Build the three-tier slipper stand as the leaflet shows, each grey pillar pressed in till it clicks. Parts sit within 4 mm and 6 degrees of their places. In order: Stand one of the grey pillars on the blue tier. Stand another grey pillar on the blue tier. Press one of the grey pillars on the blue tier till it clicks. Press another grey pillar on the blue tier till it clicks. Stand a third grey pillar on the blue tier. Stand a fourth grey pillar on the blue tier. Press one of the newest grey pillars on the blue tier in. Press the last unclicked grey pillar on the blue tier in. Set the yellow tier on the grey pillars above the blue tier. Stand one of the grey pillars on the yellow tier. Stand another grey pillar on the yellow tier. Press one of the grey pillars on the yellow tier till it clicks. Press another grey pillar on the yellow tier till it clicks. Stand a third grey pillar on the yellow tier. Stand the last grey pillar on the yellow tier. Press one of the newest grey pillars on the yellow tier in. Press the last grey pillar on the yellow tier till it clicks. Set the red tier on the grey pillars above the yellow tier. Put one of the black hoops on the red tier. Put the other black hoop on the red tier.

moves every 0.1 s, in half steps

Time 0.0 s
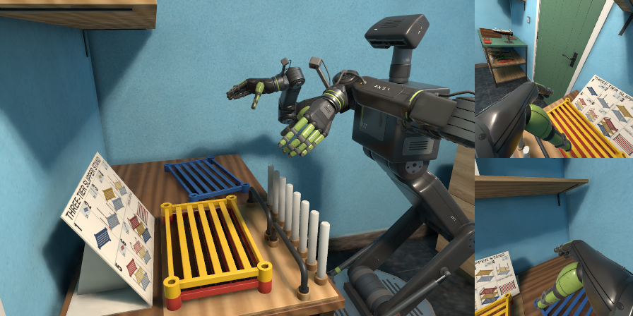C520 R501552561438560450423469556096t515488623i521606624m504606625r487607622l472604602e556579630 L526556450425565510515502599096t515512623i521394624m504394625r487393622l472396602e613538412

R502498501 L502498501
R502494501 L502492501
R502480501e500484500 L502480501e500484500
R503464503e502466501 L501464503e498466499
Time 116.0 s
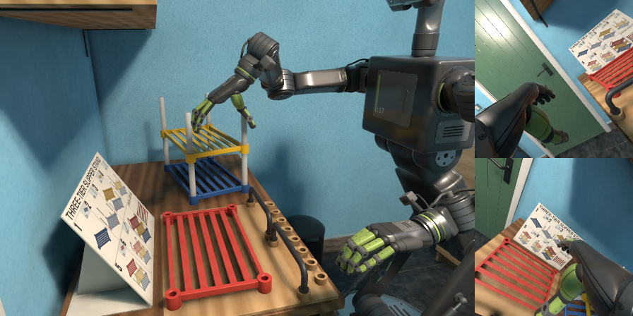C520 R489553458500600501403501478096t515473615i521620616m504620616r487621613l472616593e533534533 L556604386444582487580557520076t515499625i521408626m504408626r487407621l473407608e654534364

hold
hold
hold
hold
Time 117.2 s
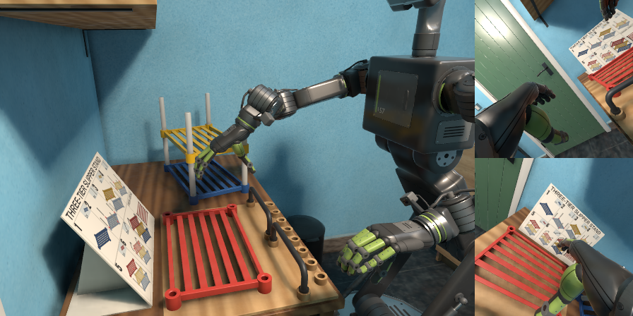C520 R489588458500600501403501478096t515473615i521620616m504620616r487621613l472616593e536552536 L556604386444582487580557520076t515499625i521408626m504408626r487407621l473407608e654534364

R502600504e514546503
R502600502
R500598502498500502500
R500598502
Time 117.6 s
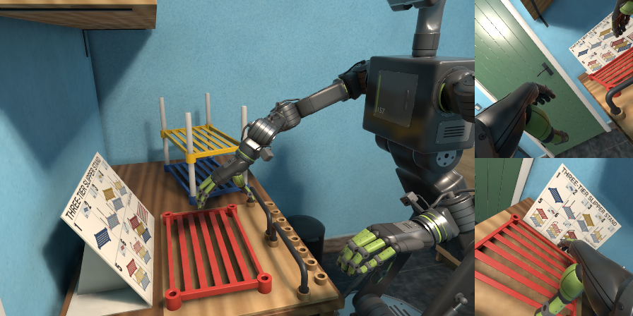C520 R489610458500600500403500478096t515473615i521620616m504620616r487621613l472616593e539562537 L556604386444582487580557520076t515499625i521408626m504408626r487407621l473407608e654534364

R502592502
R502584502
R502564502e513520491
R502542502
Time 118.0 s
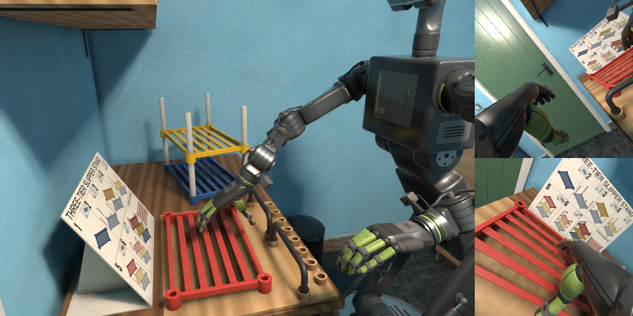C520 R489627458500600500403500478096t515473615i521620616m504620616r487621613l472616593e543569535 L556604386444582487580557520076t515499625i521408626m504408626r487407621l473407608e654534364

R500518502
hold
hold
hold
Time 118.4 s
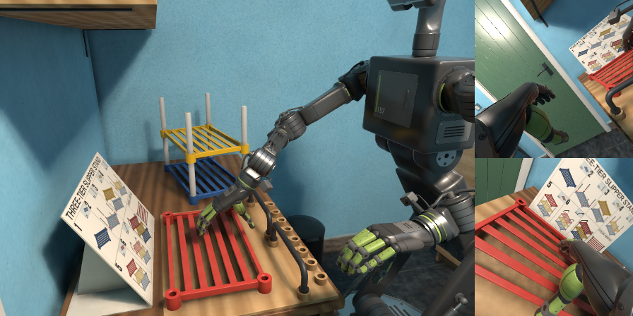C520 R489628458500600500402500478096t515473615i521620616m504620616r487621613l472616593e544570535 L556604386444582487580557520076t515499625i521408626m504408626r487407621l473407608e654534364

hold
R502518502
R500540502
R500542502
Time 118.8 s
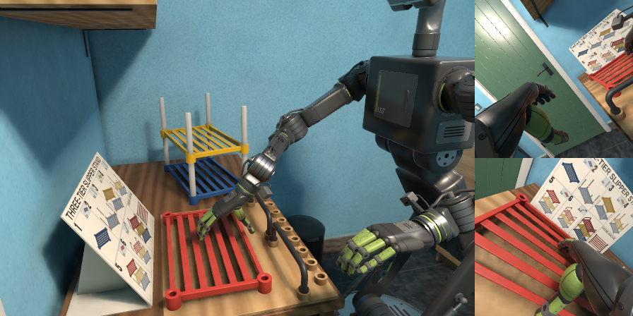C520 R489634458500600500402500478096t515473615i521620616m504620616r487621613l472616593e545572534 L556604386444582487580557520076t515499625i521408626m504408626r487407621l473407608e654534364

R502532500
R502528502
R502524502
R502512502
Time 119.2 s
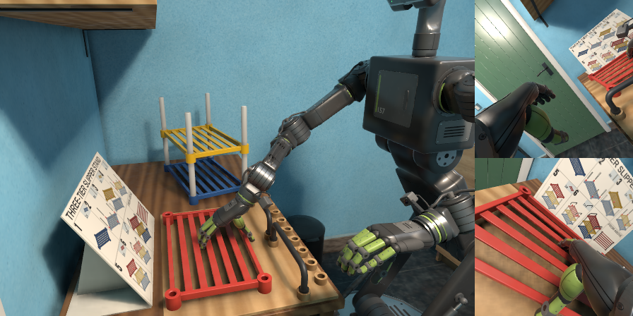C520 R489640458500600500402500478096t515473615i521620616m504620616r487621613l472616593e547574532 L556604386444582487580557520076t515499625i521408626m504408626r487407621l473407608e654534364

hold
hold
hold
R500498502
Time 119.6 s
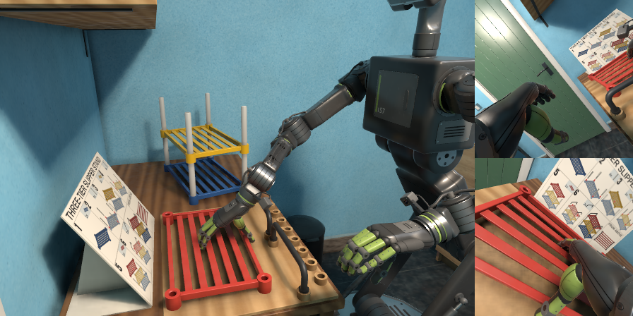C520 R489640458500600500402500478096t515473615i521620616m504620616r487621613l472616593e547574532 L556604386444582487580557520076t515499625i521408626m504408626r487407621l473407608e654534364

R500498500t500501500m500501500
R500498500
hold
hold
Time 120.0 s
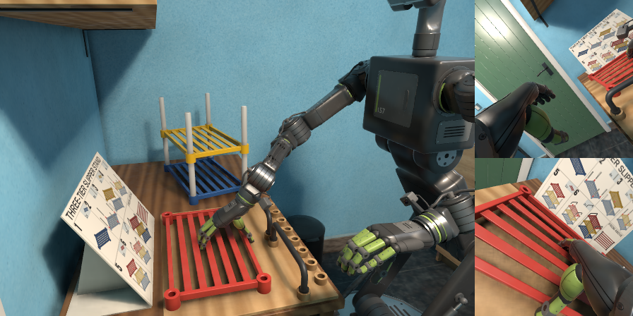C520 R489640458500600500402500478096t515475615i521620616m504620617r487621613l472616593e547574531 L556604386444582487580557520076t515499625i521408626m504408626r487407621l473407608e654534364

Ri500493504m500496503r500494504l500495504
Rm500495503
Ri500499500m500495503r500494504l499495504
Rm500495503r500499500
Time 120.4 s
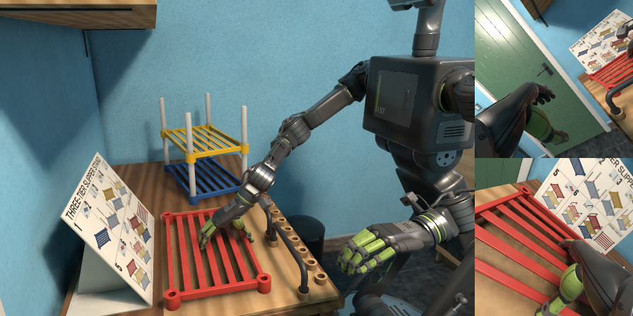C520 R489640458499600500402500478096t515474615i521618617m504616620r487616617l472608600e547574531 L556604386444582487580557520076t515499625i521408626m504408626r487407621l473407608e654534364

Rm500496503
R502498502t500513506i500491504m500497500r500496501
Rt501529510i499481507m500493500r500495502l500501499
Rt502544510i499475508m500488501r500493503
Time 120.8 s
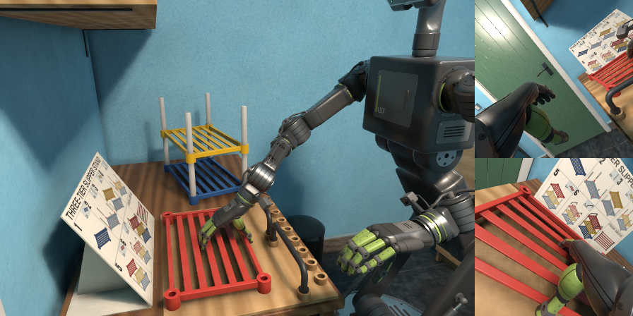C520 R489640458500600500403500478096t515478617i521616617m504614620r487616616l472607601e547574531 L556604386444582487580557520076t515499625i521408626m504408626r487407621l473407608e654534364

Rt503542508r500493503
Rt503542507i499474508m500486503r500492503l499501499
R502498502500500500500
Rt501540506i500473507r500491503
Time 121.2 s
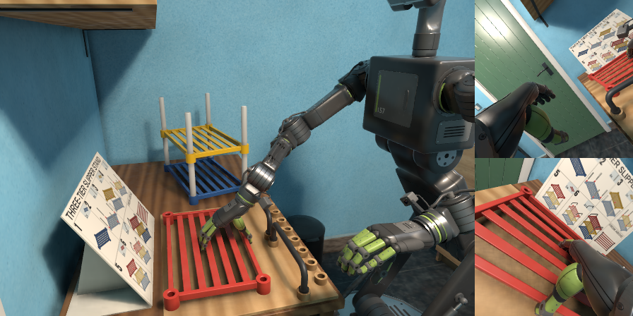C520 R489640458500600500403500477096t517481618i521616618m504613621r487615617l472604602e547574532 L556604386444582487580557520076t515499625i521408626m504408626r487407621l473407608e654534364

R502496502
R502480502
R502458504t498540506
R501432508
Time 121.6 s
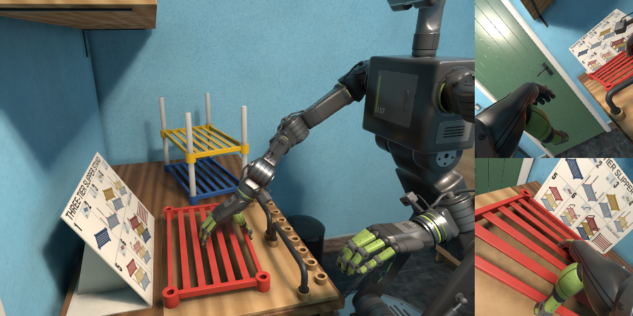C520 R489635458500600500403500477096t518480618i521616618m504613621r487614617l472604602e546573533 L556604386444582487580557520076t515499625i521408626m504408626r487407621l473407608e654534364

R503416514e477470528
R502400522500498502500e472462537
R501392530t496540506i500473507r501492503e474460542
R501388534500498500500e476458540
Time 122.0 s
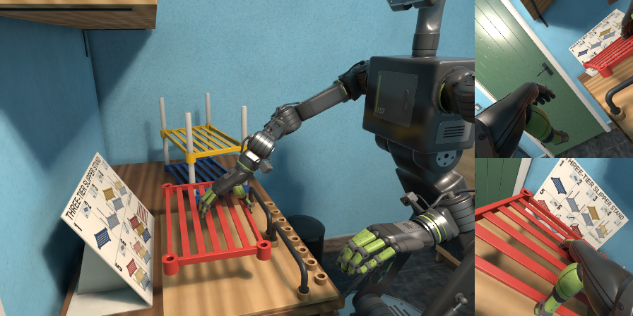C520 R489614463500600500403500476096t517480618i521616618m504613621r487615617l472604602e541567541 L556604386444582487580557520076t515499625i521408626m504408626r487407621l473407608e654534364

R503388534500496500500e478456536
R503386534e481454534
R503386534t496539506m501486502r501490503e481452528
R503388534500498500500e484452525
